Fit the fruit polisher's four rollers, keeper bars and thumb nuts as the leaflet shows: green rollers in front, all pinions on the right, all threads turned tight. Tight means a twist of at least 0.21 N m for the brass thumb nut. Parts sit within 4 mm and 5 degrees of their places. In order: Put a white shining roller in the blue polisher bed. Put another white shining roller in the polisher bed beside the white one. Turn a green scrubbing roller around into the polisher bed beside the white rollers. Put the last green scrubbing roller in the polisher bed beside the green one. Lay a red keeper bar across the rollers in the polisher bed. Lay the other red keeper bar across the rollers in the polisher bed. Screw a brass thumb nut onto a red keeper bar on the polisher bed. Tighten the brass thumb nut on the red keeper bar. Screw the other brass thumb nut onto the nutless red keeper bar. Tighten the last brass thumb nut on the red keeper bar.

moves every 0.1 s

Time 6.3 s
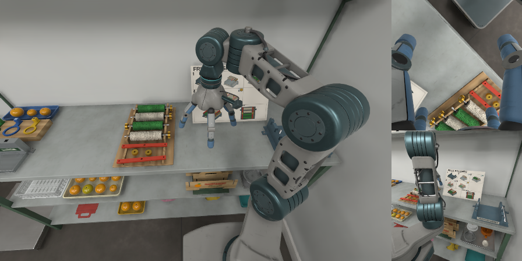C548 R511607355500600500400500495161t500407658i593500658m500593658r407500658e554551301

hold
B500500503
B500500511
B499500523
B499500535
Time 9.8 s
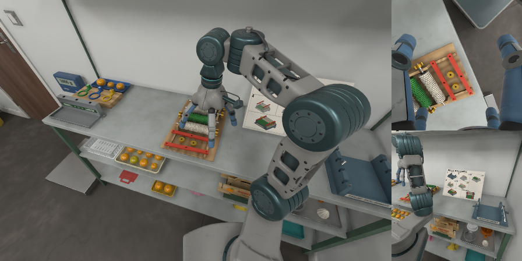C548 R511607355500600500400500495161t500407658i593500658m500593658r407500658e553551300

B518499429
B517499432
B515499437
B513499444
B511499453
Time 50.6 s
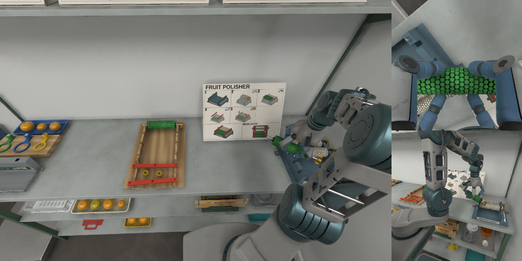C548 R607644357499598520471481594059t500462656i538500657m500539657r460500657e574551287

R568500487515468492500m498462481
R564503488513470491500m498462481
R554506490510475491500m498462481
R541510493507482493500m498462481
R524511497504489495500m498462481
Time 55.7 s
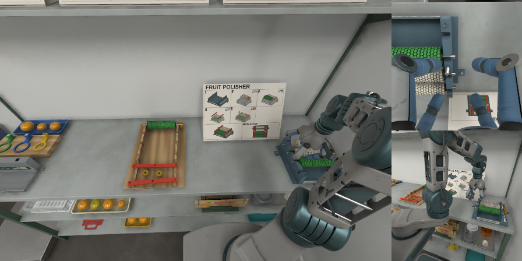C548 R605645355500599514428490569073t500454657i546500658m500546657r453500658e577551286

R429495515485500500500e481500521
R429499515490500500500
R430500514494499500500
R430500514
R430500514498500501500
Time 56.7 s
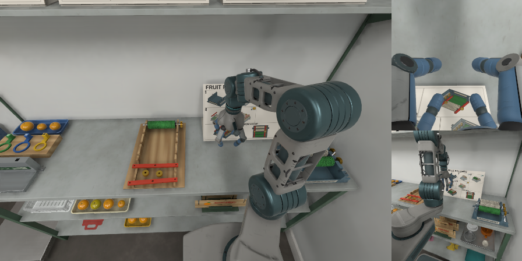C548 R532644371501600500428501569073t500454657i546500658m500546657r453500658e553551306

R432500518
R433500520502500501500
R434500521503500501500
R434500523505500501500
R435501525507500501500
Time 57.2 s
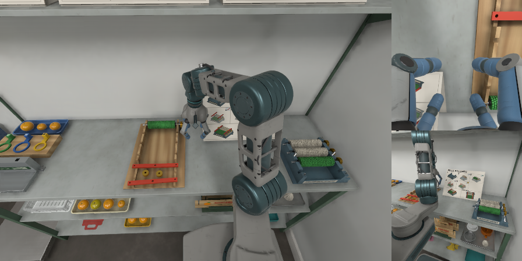C548 R496644382501600505428497570073t500454657i546500658m500546657r453500658e533555320

R436504526509499501500
R438507527510499501500
R439512528510500501500
R441516528510500500500
R448518525508500500500
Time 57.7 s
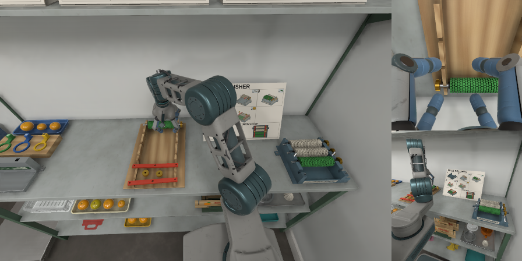C548 R463650397500598519428487568073t500454657i546500658m500546657r453500658e509563330

R458519521506500501500
R473516516505500501500
R485512510
R494506505
R499502502
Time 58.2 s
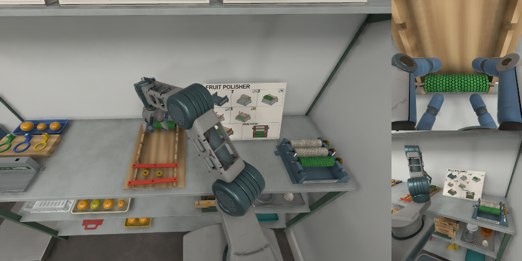C548 R452657403500597524428483567073t500454657i546500658m500546657r453500658e496572334

hold
hold
R501501506t500497500i502500500m500502500r498500500
R501503513t500496500i503500500m500503500r497500500
R500506522i503500500
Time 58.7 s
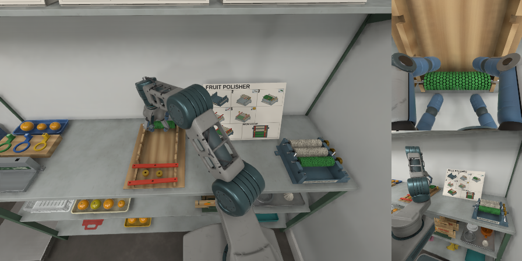C548 R453657406500597524428483567078t500451657i548500658m500548657r452500658e496573336

R500509528
R500514527
R500518521
R500519514
R499519508
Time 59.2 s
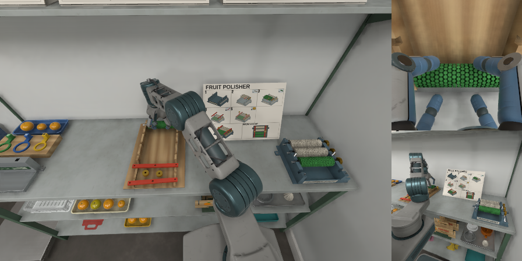C548 R453666417500597524428483567080t500450657i549500657m500549657r451500658e492584344

R499514504
R500509502
hold
hold
hold
Rt500506500i494500500m500495500r506500500
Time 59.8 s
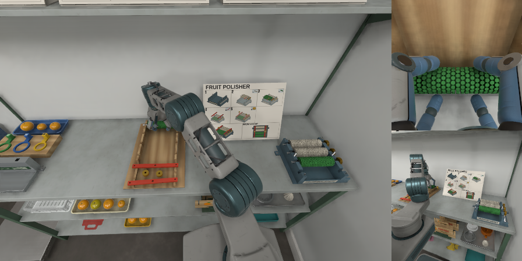C548 R452669418500597524428483567079t500450657i549500657m500549657r451500658e492586345

Rt500512500i488500500m500488500r512500500
Rt500512500i488500500r512500500
Rt500502499i497500499m500497499r503500499
Rt500509496i484500494m500485495r516500494
Rt500519492i469500487m500470487r531500486
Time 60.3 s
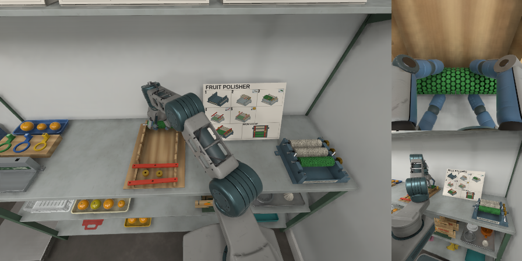C548 R453669418500597524428483567062t500460656i540500657m500541657r459500657e492586345

Rt500525490i462500482m500462483r539500482
Rt500523491r537500483
Rm500465484
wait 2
R500497500
R500492500
R500484500
R501476499
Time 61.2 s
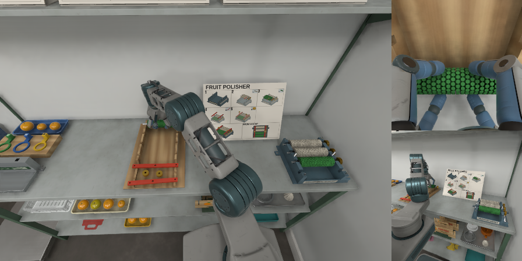C548 R453666418499597524428483567059t500461656i539500656m500539656r461500656e492585345

R506468494499500500500
R513464488498500500500
R523466480496500500500
R532471471494500499500
R541477464492500499500e540470483
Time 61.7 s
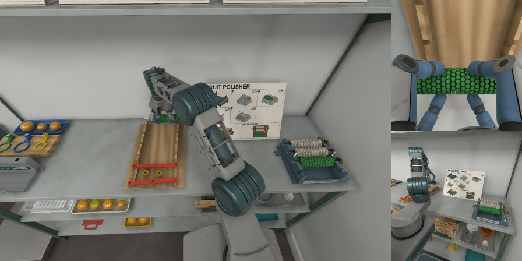C548 R461650410500598520428486568059t500461656i539500656m500539656r461500656e501572338

R547482459490500500500e545471482
R552488458489500500500
R552492459489500499500
R553496460491500499500
R557498462494500500500
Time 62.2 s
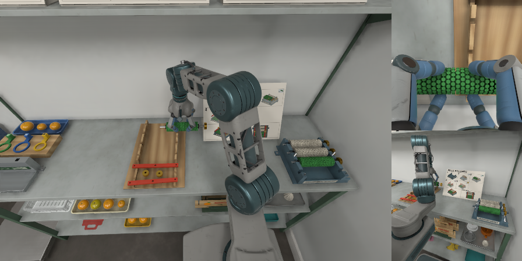C548 R487644388500600504428497569059t500461656i539500656m500539656r461500656e524558327

R559499464496500500500
R560499467
R561500470
R562500473
R563500475
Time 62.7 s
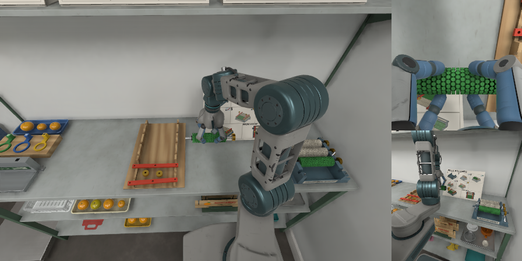C548 R519644371500600501428499569059t500461656i539500656m500539656r461500656e545552309

R564499477
R565499479
R565499480
R565499481
R565499481
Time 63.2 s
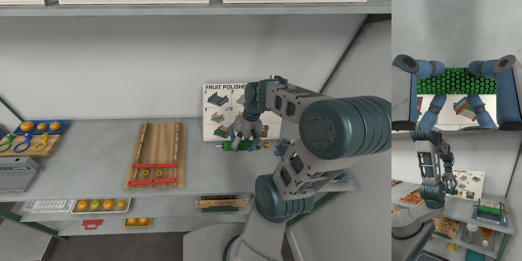C548 R553644360499600501428499569059t500461656i539500656m500539656r461500656e561551293

R565500482500500499500t500521492m500465483
R565499483501500499500e520500482
R565499483504500499500
R565499483507501500500
R565499483510501500500
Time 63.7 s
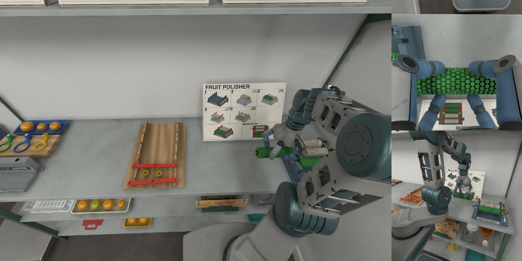C548 R588644351499600507428495569059t500461656i539500656m500539656r461500656e570551283

R565499483512500500500
R565499483514500499500
R565499483515501499500
R562501484513501500500
R558504486511500500500
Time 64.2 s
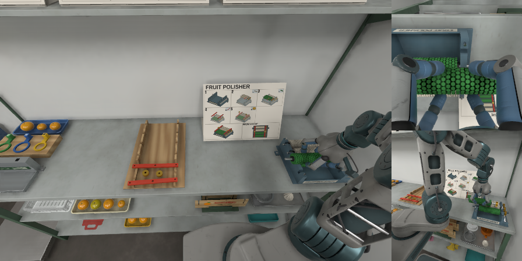C548 R622645342499595530428479566059t500461656i539500656m500539656r461500656e581551275

R546508490508500500500
R533510492505501500500
R518510496
R507509498
R501505500500500499500
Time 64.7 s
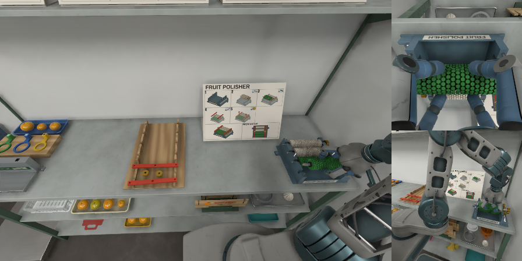C548 R637650339499593537428473564059t500461656i539500656m500539656r461500656e591552275

hold
hold
R499503500
R500509500
R500515500
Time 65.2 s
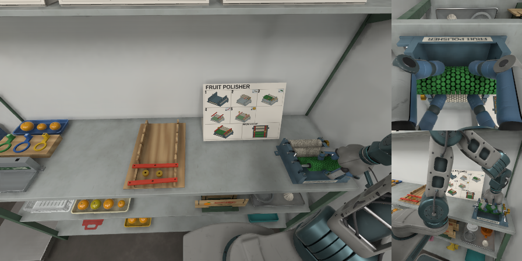C548 R638652339499593537428474564059t500461656i539500656m500539656r461500656e592553276

R500520501
R500520501
R500518500
R500515499
R499513499
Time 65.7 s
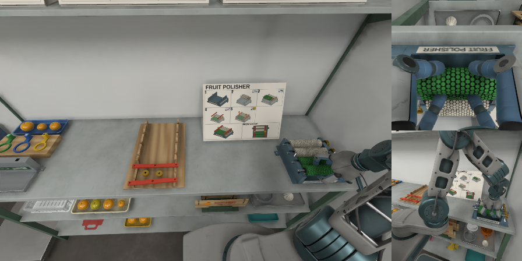C548 R638662339499593537428473564059t500461656i539500656m500539656r461500656e598555280

R500509500
R500506501
hold
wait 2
R500501500t500511497i481500493m500481493r519500493
Rt500499500i499500500m500501500r501500500
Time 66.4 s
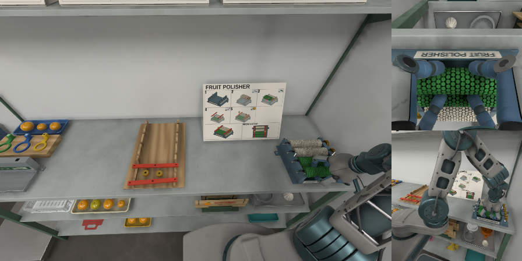C548 R638665339499593538428473564060t500461656i539500656m500539656r461500656e599555281

Rt500498500i502500500m500502500r498500500
Rt500497500i503500500m500503500r497500500
hold
R499501501500500500500
hold
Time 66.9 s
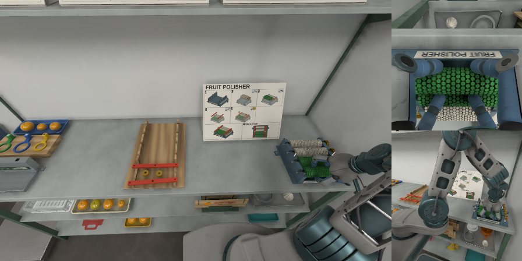C548 R638665339499593538428473564065t500457656i543500656m500541656r459500656e599555281

hold
hold
R499498499m500502501r498500501
R499494498
R499486495r499500500
R497478494i501500500m500501500r499500500
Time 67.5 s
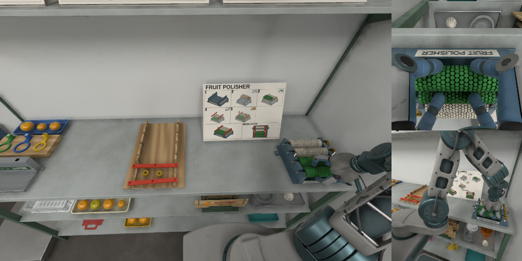C548 R637662338499593538428473564067t500457656i543500656m500543657r457500657e597554279

R488473496498500500500t500499501i502500501m500502500r498500500
R477472501495500500500t500498502
R462474508492500500500i502500501m500502501r498500501
R449476513488500500500t500498501
R440481516485500500500i501500500e469498503
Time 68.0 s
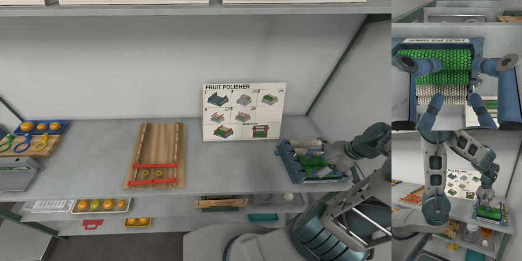C548 R622649340500596528428481567072t500455658i545500657m500546657r455500657e580551275

R436487517483500500500
R434492517484500500500
R432496517486500500500
R431498516490500500500
R432499515494500500500
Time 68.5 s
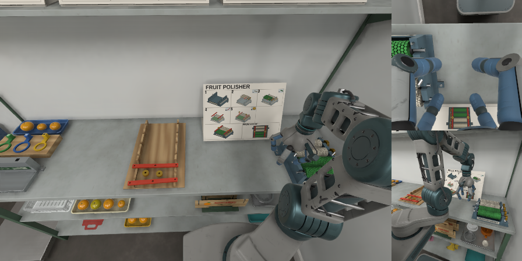C548 R588644348501600503428498570073t500454658i546500657m500546658r454500658e570551281

R432500514497499501500
R432501513
R432500512
R432500510
R432500509
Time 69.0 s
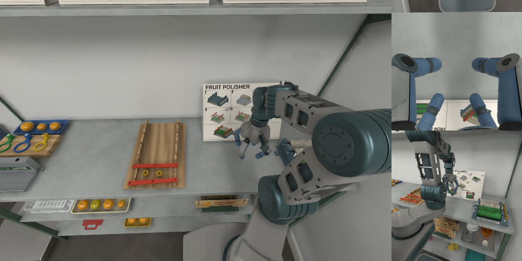C548 R552644354501600501428500569073t500454658i546500657m500546658r454500658e561551288

R432500509500500501500
R432500508
R431500507
R432500505
R432500505
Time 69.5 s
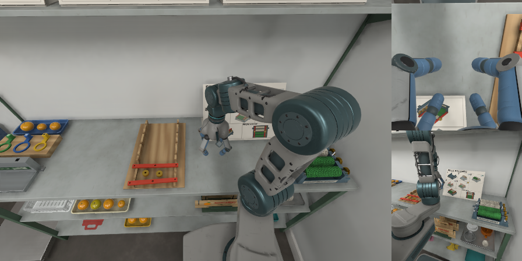C548 R515644358501600500428500569073t500454658i546500657m500546658r454500658e547551300

R432500505
R432502504
R432505504
R433508504
R435513504
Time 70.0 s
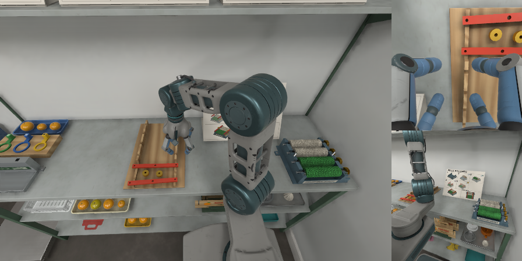C548 R479646361501600500428500569073t500454658i546500657m500546658r454500658e524553313

R438517504
R448518503
R459517503
R475514502
R487510502e491507507
